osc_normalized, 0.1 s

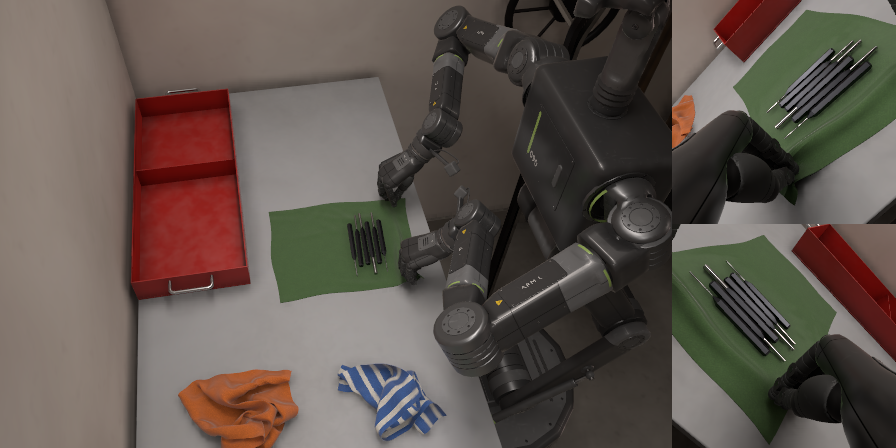R 291 -218 27, 2 0 -100, 99 17 2, 0, tips 13 49 124, 22 49 125, 3 47 125, -13 47 122, -27 49 109. L 296 -14 27, 3 0 -100, -98 21 -3, 0, tips 14 -47 123, 22 -50 126, 5 -45 124, -13 -47 122, -28 -49 109. Base. Camera 622 759 1234, -12 -61 -79, -98 18 0

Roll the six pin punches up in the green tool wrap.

[0.000, 0.000, 0.000, 0.000, 0.000, 0.000, 0.99, -0.017, -0.137, 0.077, 0.010, 0.078, 0.041, -0.003, 0.047, 0.021, 0.000, 0.013, 0.000, 0.000, 0.015, 0.000, 0.001, 0.000, 0.002, 0.000, 0.000, 0.000, 1.00, 0.000, 0.000, 0.000, 0.000, 0.000, 0.000, 0.000, 0.000, 0.000, 0.000, 0.000, 0.000, 0.000, 0.000, 0.000, 0.000, 0.000, 0.000]
